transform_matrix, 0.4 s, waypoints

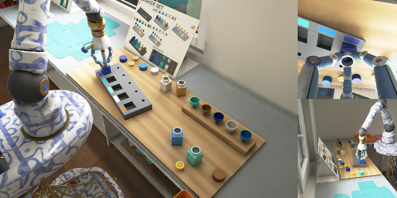R 443 225 102, 1 -1 -100, 39 92 -1, 25, tips 0 -20 146, 18 10 145, -18 10 146. Base. Camera -40 -661 798, 47 55 -69, 75 -66 -2
matrix: -0.920 0.391 0.011 0.443 0.391 0.920 -0.012 0.225 -0.014 -0.007 -1.000 0.102; gripper: 0.025; thumb: 0.000 -0.020 0.146; index: 0.018 0.010 0.145; middle: -0.018 0.010 0.146
base: 0.000 0.000 0.000

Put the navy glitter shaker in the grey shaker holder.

matrix: -0.920 0.391 0.011 0.443 0.391 0.920 -0.011 0.225 -0.015 -0.006 -1.000 0.091; gripper: 0.022; thumb: 0.000 -0.022 0.146; index: 0.019 0.010 0.145; middle: -0.019 0.010 0.146
